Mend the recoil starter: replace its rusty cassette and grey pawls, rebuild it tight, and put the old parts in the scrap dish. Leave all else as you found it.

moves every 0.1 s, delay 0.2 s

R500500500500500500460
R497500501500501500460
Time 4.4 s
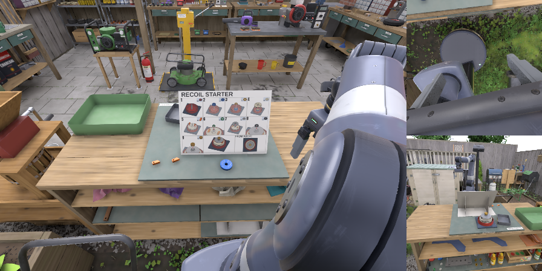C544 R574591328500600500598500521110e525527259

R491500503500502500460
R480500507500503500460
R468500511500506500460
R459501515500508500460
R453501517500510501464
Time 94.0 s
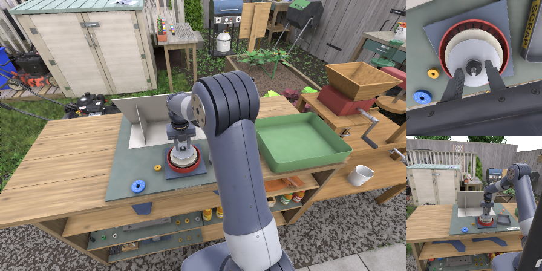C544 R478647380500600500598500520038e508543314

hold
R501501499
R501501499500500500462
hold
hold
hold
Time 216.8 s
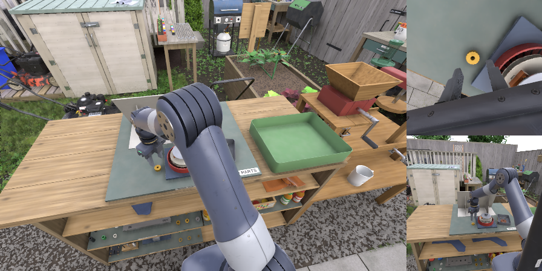C544 R449656368501600500549500587042e493549313

hold
hold
hold
R501504499
R501511499
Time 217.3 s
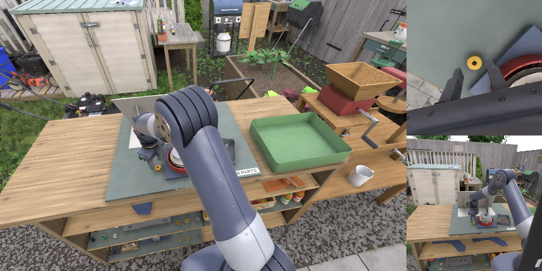C544 R448660368500600500541500591042e492551315

R501516500
R501518500
R501514500
R501508499
R501502499
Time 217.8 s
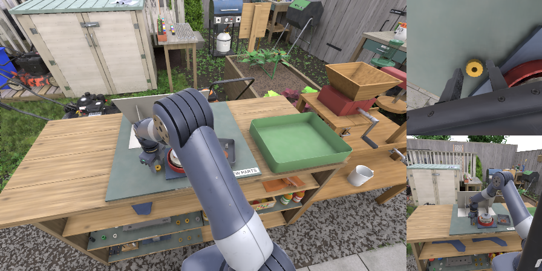C544 R448667368500600500541500591042e490554317

hold
hold
R501499500500500500460
R501499500500500500460
R502500499500500500460
hold
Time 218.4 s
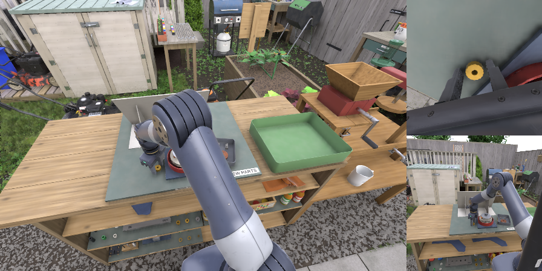C544 R448668368500600500541500591039e489555318

hold
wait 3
R501494500500498500500
R502488500500494500500
R504481501501485500500
R507476502500475500500
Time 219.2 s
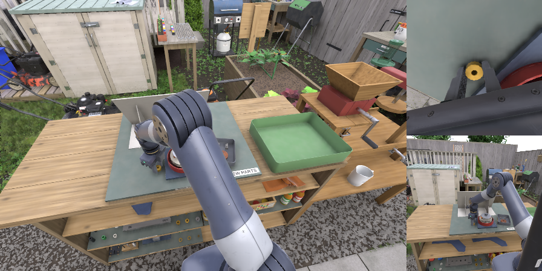C544 R449668368500600500540500592029e489554317

R510475503500470500500
R512477504500469500500
R513479504500468500500
R513481504500468500500
R514482504500467500500
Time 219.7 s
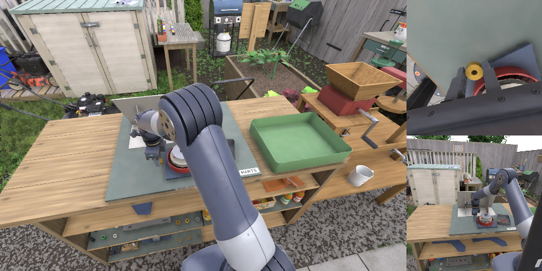C544 R452657370500600500497500600029e494549314

R515483505500467500500
R515484505500468500500
R515484505501468500500
R516485505501468500500
R516485505500468500500
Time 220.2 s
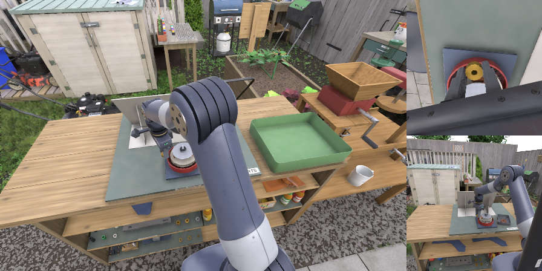C544 R459647373500600500440500580029e500545312

R517486506500467500500
R518486506500467500500
R520488507500468500500
R521489507500468500500
R521493507500470500500
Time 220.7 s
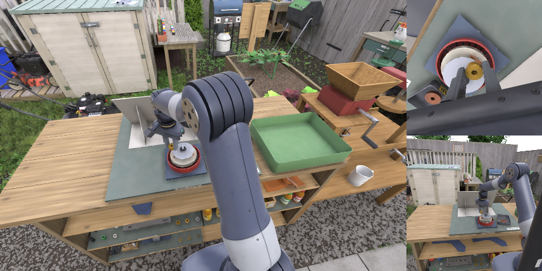C544 R468640376500600500405500532029e505542310

R519499507501475500500
R513504505501482499500
R506505502500489499500
R502503499500495500500
hold
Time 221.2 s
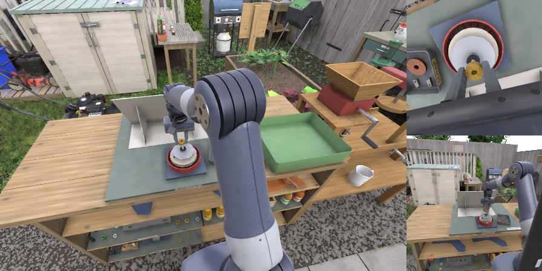C544 R477638380500600501401500483029e509541311

R501499499
hold
hold
hold
R501502499
R501505499
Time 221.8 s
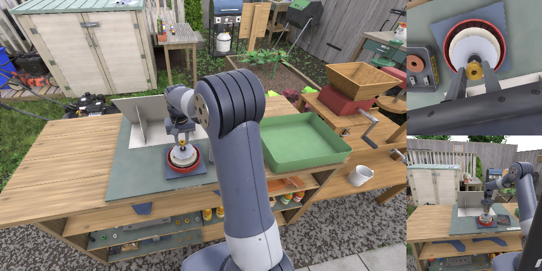C544 R478639380500600501402500479029e509541311

R501507499
R501507499
R501507499
R500505499
hold
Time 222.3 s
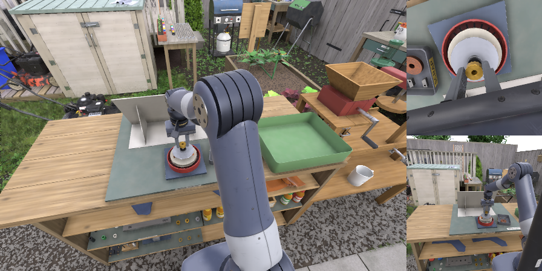C544 R478643380500600501402500479029e509542312

R501500499
hold
hold
R501500499499523500500
R501500499499546500500
R501500499500555500500
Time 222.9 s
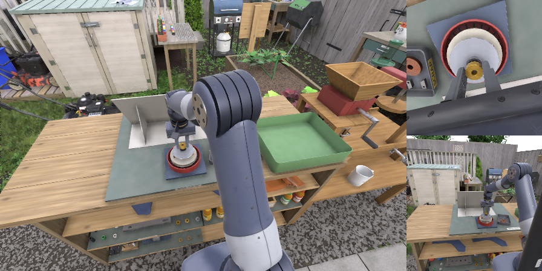C544 R477644380500600500401500483029e509542313

R501500499500556500500
R501500499500556500500
R502500499500556500500
R502500499500556500500
R502500499500557500500
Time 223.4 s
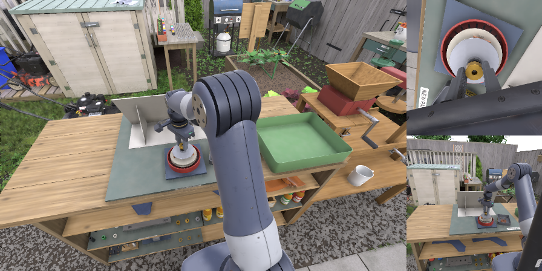C544 R477644380500600500434500575029e509543313

R502500499500556500500
R502500499500556500500
R502500498500556500500
R502500498500556500500
R502500498500556500500
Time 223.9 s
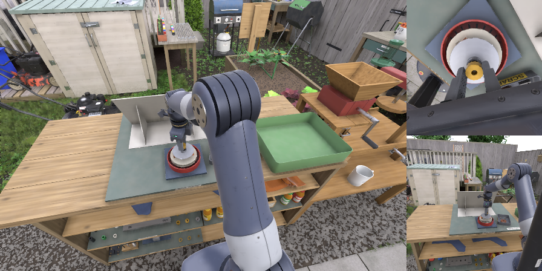C544 R477644380500600500532500595029e509543313

R502500498500556500500
R502500498500557500500
R502500498500556500500
R502500498500555500500
R501500498500557500500
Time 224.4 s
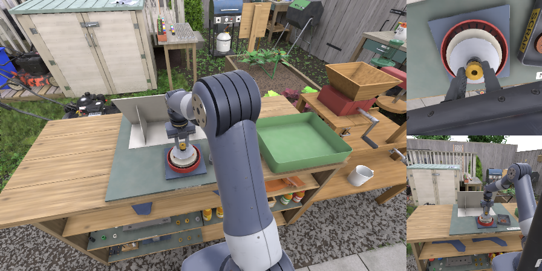C544 R477644380500600500598500520029e509543313

R501500498500556500500
R501500498500556500500
R501500498500556500500
R501500498500557500500
R501500498500557500500
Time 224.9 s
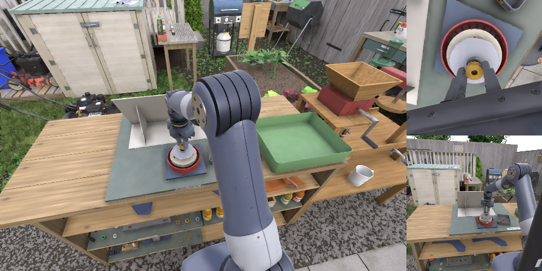C544 R478644380500600500567500426029e508543313

R501500498500556500500
R500500498500556500500
R500500498500556500500
R500500499500556500500
R501500499500552500500
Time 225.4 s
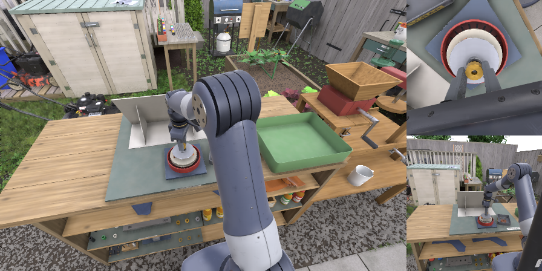C544 R478644380500600500469500405029e509543313

R501500499500533500500
R501500499500513500500
hold
hold
R501500499500500500510
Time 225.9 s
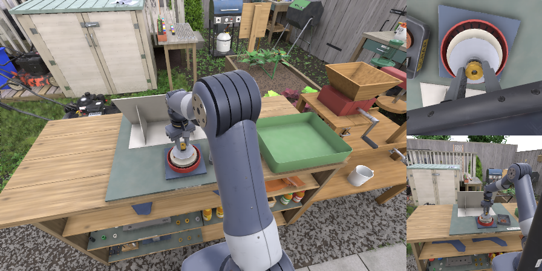C544 R478644380500600500420500440029e509543313

R501500499500500500509
hold
hold
R500499500500496500500
R500499500500476500500
R501499499500456500500
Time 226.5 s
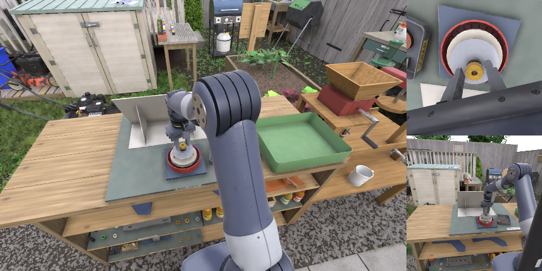C544 R478644380500600500420500440038e509543313

R501499499500447501500
R501499499500444501500
R501500500501443500500
R501500500501444500500
R501499499500445500500
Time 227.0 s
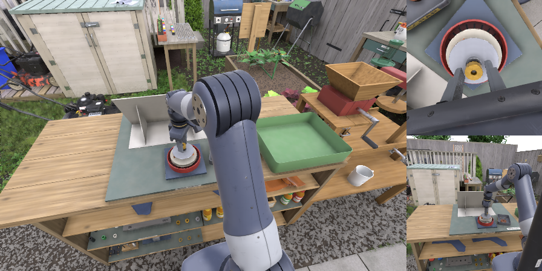C544 R478644380500600500483500401038e509543313

R501499499500444500500
R501499499500444500500
R501500499500444500500
R501499499500443500500
R501499499500443500500
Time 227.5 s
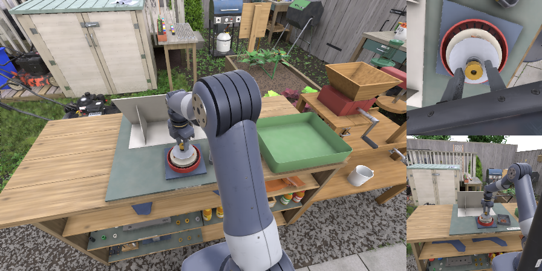C544 R478644380500600500576500435038e509543313

R501499499500445500500
R501500500500444500500
R501500500500444500500
R501499499500444500500
R500499499500444500500
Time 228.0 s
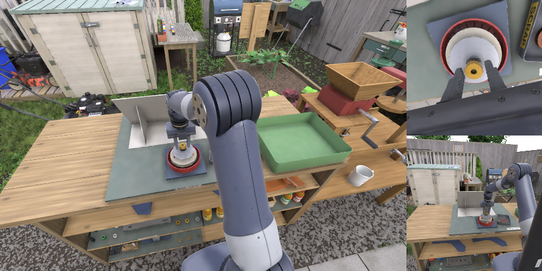C544 R478644380500600500594500534038e509543313

R500499499500444500500
R501500500500444500500
R501499500501444500500
R501499499501444500500
R501499499500444500500
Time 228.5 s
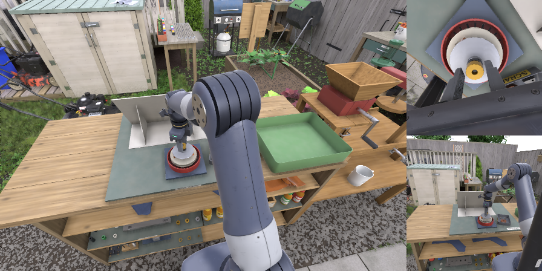C544 R478644380500600500518500598038e509543313

R501500499500444500500
R501500499500444500500
R501499499500444500500
R501499500500444500500
R501499500500445500500
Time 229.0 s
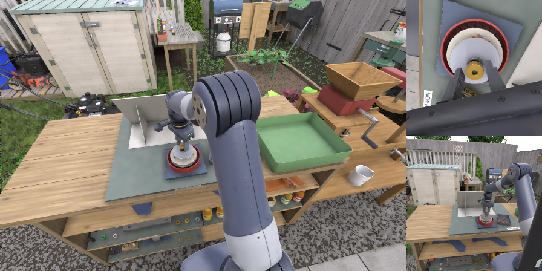C544 R478644380500600500424500565038e509543313

R501499499500449500500
R500499499500467501500
hold
R501500500500498500500
R501500499500500500462
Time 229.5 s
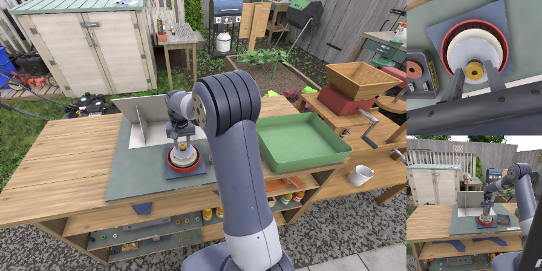C544 R477644380500600500402500480038e509543313

R501499499
hold
hold
R501499499501504500500
R501499499501523500500
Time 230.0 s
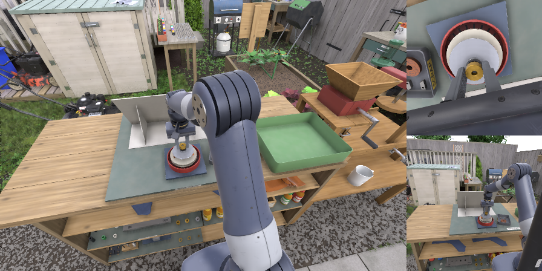C544 R478644380500600500402500478029e509543313

R501499499500544500500
R501499499500554500500
R501499499500556500500
R501499499499556500500
R502499499500556500500
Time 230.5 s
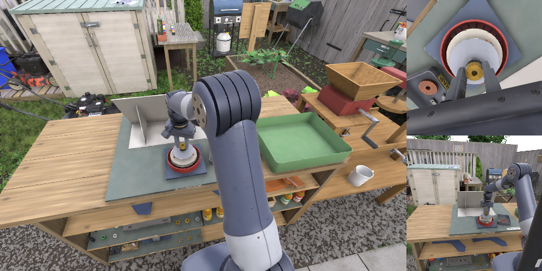C544 R477644380500600500405500532029e509543313

R502499499500557500500
R502499499499556500500
R502499499500557500500
R502499499500556500500
R502499498499556500500
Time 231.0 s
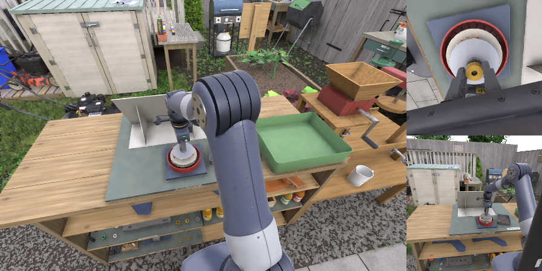C544 R477644380500600500480500598029e509543313

R502499498500556500500
R502499498500556500500
R502499498499557501500
R502499498500556500500
R502499498500556500500
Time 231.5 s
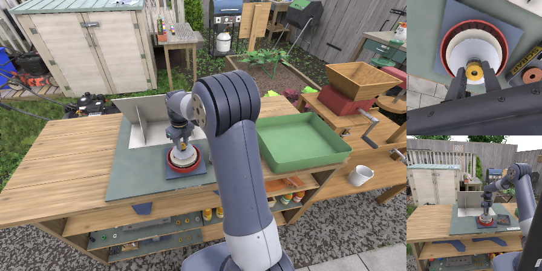C544 R477644380500600500575500567029e508543313

R502499498499557501500
R501499498499556500500
R501499498500555500500
R501499498500555501500
R501499498500556500500
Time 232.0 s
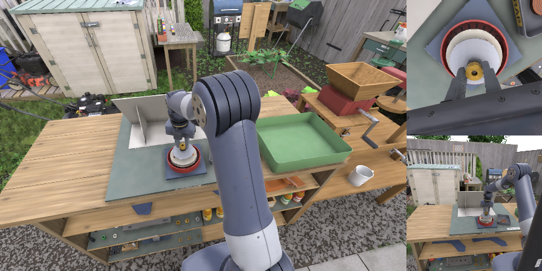C544 R478645380500600500595500468029e508543313

R501499498500557500500
R501499498500556501500
R500499498500556501500
R500499498500556500500
R500499498500555500500
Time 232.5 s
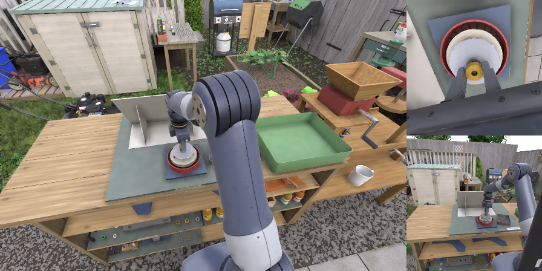C544 R478645380500600500521500402029e509543313

R500499499500556501500
R500499499500553500500
R501499499500533500500
hold
R501499499500502500500
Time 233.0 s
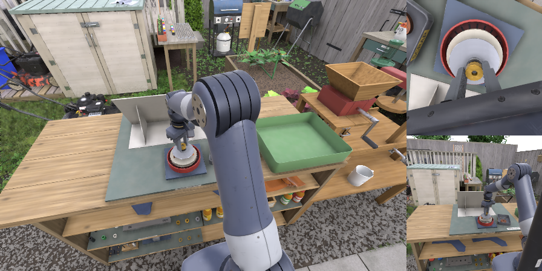C544 R478645380500600500427500432029e508543313

hold
hold
hold
R501499499500500500510
R501499499500500500509
hold
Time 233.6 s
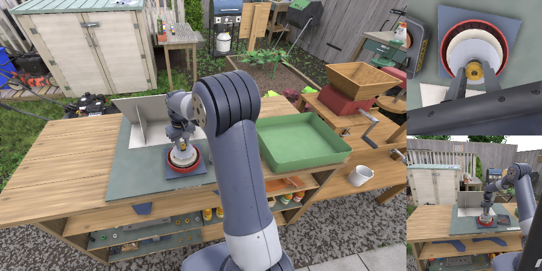C544 R478645380500600500420500440029e508543313

hold
R500499500500496500500
R500499500500477500500
R501500499500456501500
R501499499500446501500
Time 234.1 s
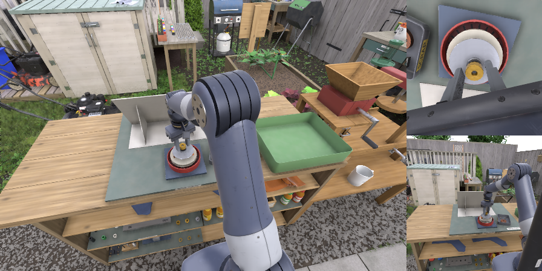C544 R478645380500600500422500438038e508543313

R501499499500444500500
R501499499501444500500
R501500499500444500500
R501499500500444500500
R501500500500444500500
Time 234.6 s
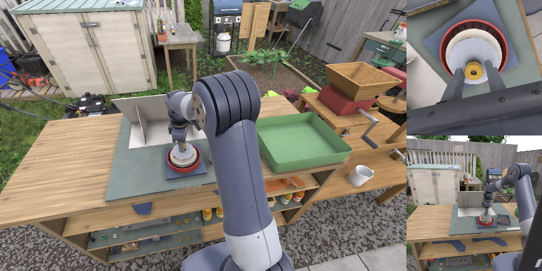C544 R478645380500600500503500400038e509543313

R501499499500444500500
R501499499500444500500
R501499499500444500500
R501499499500444500500
R501499499500444500500
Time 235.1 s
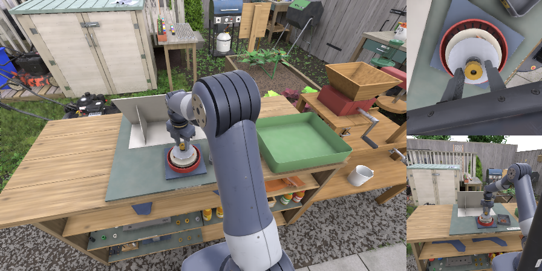C544 R478645380500600500588500453038e508543313

R500500500500444500500
R501500500500444500500
R501499499500444500500
R501499499500444500500
R501499499500444500500
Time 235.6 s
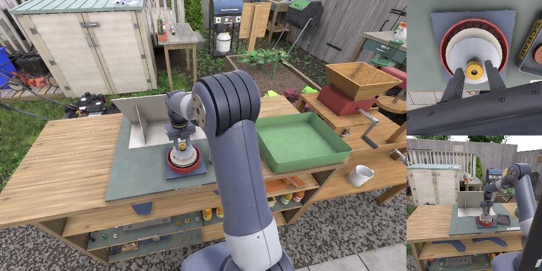C544 R478645380500600500585500553038e508543313

R501500499500444500500
R501499499500444500500
R501499500500445500500
R501499500500444500500
R501500499500443500500
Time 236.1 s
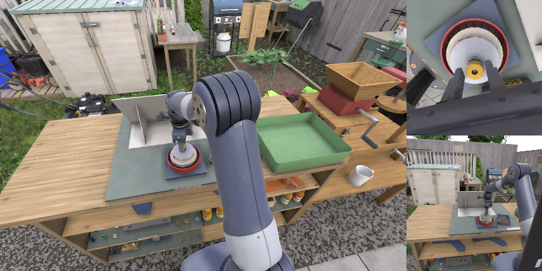C544 R478645380500600500497500600038e509543313

R500499499500444500500
R500499499500444500500
R501499500500444501500
R501500500500444501500
R501500499501447500500
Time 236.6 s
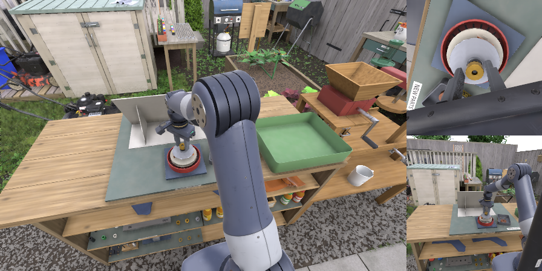C544 R477644380500600500412501548038e508543313

R501499499501467500500
R501499499500488500500
hold
R501499499500500500462
hold
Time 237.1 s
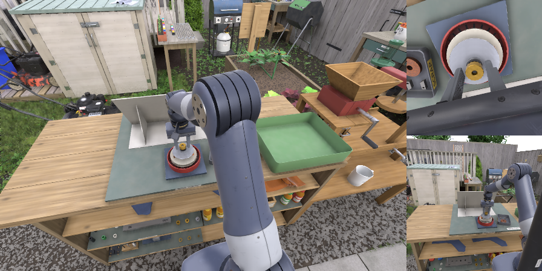C544 R478645380500600500402500479038e508543313

hold
hold
R501500500500504500500
R501500500500523500500
R501500500500544500500
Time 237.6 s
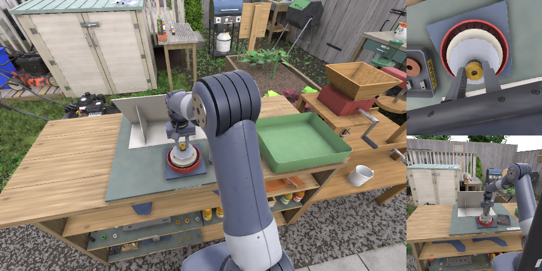C544 R478644380500600500402500479029e509543313

R501500500500554500500
R501500500500556500500
R501500500500557500500
R502500499500556500500
R502500499500555500500
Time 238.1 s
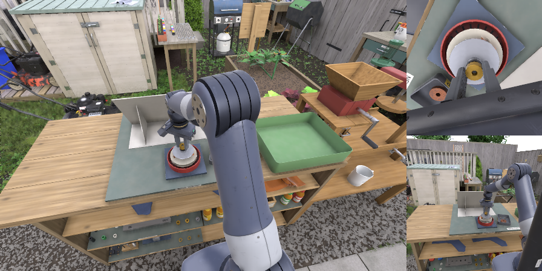C544 R477645380500600500414500551029e508543313

R502500499500556500500
R502500499500556500500
R502500499500556500500
R502500499500556500500
R502500498500556500500
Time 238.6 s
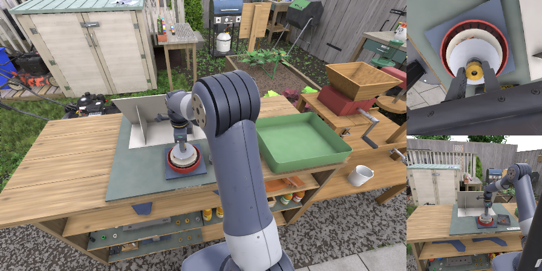C544 R477645380500600500501500600029e508543313

R502500498500556500500
R502500498500556500500
R502500498500556500500
R502500498500556500500
R502500498500556500500
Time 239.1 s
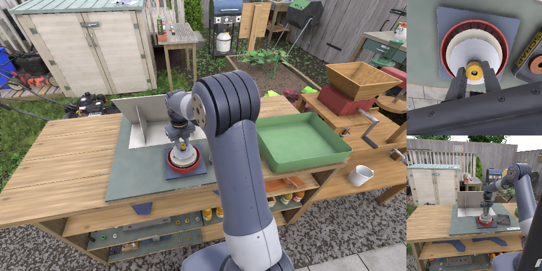C544 R477645380500600500587500549029e508543313

R501500497500556500500
R501500497500556501500
R501500497499556501500
R501500498499556501500
R501500498500556500500
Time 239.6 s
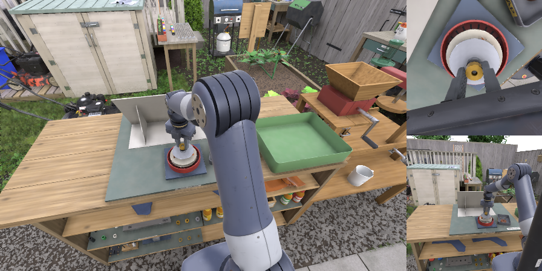C544 R478645380500600501587500450029e508543313

R500500498500556500500
R500500498500556500500
R500500498500556500500
R500500498500556500500
R500500499500556500500
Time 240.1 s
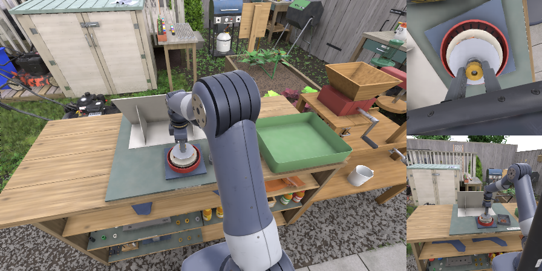C544 R478645380500600500500500400029e508543313

R500500499500552501500
R500500499500533501500
hold
hold
hold
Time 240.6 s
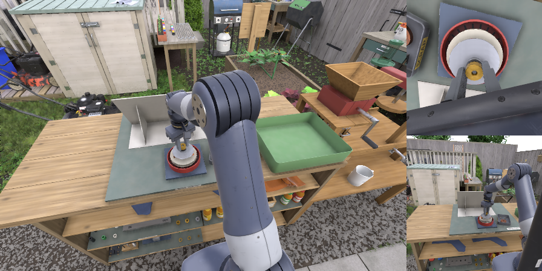C544 R478645380500600500421500438029e508543313

R501500499500500500510
hold
hold
hold
R501499500500487500500
